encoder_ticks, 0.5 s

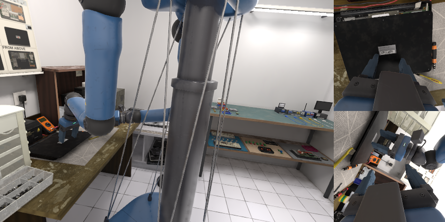R joints -15 -18 92 105 -36 118, 435 13 135, 64 77 -7, -47 46 75, 88. L joints -13 0 97 -7 -81 24, 489 147 50, 29 6 -96, 18 -98 -1, 60. Torso joints 610. Base. Camera -364 525 491, 53 -80 -29, -81 -57 10
1877,1845,3100,3237,1634,3395,88,1897,2044,3148,1967,1127,2318,60,610,0,0,2048

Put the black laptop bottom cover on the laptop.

1899,1844,3109,3226,1613,3370,88,1901,2052,3106,1969,1162,2319,60,610,0,0,2048
